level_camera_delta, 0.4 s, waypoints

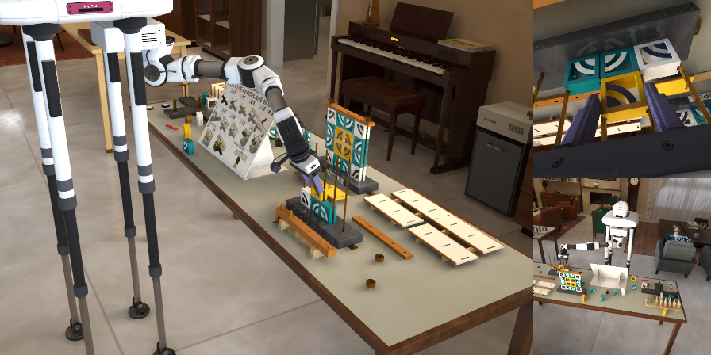R 161 754 1551, 39 89 22, -50 0 87, 53. Base. Camera 883, 1 43 90, 100 -2 0

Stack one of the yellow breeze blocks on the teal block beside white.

R501500500500500500517
